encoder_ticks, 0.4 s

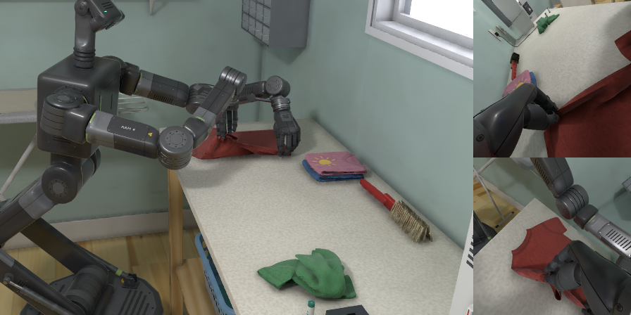R joints 82 3 -57 79 87 -93 -36, 454 93 946, 3 -10 -99, -30 95 -10, 0, tips 14 35 125, 22 47 125, 4 49 126, -13 47 122, -28 49 109. L joints 74 18 -36 54 71 -84 -47, 654 140 877, 1 -1 -100, -39 92 -2, 0, tips 14 -38 126, 21 -53 126, 4 -53 127, -12 -47 122, -28 -49 109. Torso joints 214. Base. Camera 677 -1661 1638, -9 91 -40, 99 11 3
2986,2084,1402,2951,3040,990,1640,0,14,35,125,22,47,125,4,49,126,-13,47,122,-28,49,109,2894,2255,1638,2667,2857,1094,1512,0,14,-38,126,21,-53,126,4,-53,127,-12,-47,122,-28,-49,109,214,0,0,2048

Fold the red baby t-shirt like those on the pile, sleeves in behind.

2993,2062,1386,2941,3026,989,1652,0,17,57,117,20,39,121,5,43,123,-13,47,122,-28,49,109,2886,2272,1669,2680,2886,1099,1499,0,17,-61,117,20,-39,121,5,-46,123,-12,-48,122,-28,-49,109,214,0,0,2048
